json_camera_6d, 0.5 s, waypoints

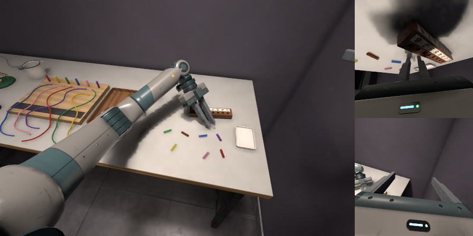R 472 -148 394, -4 -51 86, 100 -3 3, 128. L 140 22 729, 51 84 18, 70 -52 49, 24. Camera 565, 0 -68 -73
{"right": {"position": [0.472, -0.148, 0.394], "rotation": [-0.013, -0.862, -0.507, 0.999, -0.031, 0.028], "gripper": 0.128}, "left": {"position": [0.140, 0.022, 0.729], "rotation": [-0.508, 0.127, 0.852, 0.696, -0.521, 0.494], "gripper": 0.024}}

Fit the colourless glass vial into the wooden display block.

{"right": {"position": [0.472, -0.148, 0.393], "rotation": [-0.013, -0.862, -0.507, 0.999, -0.032, 0.027], "gripper": 0.128}, "left": {"position": [0.140, 0.022, 0.729], "rotation": [-0.509, 0.127, 0.852, 0.697, -0.520, 0.494], "gripper": 0.019}}
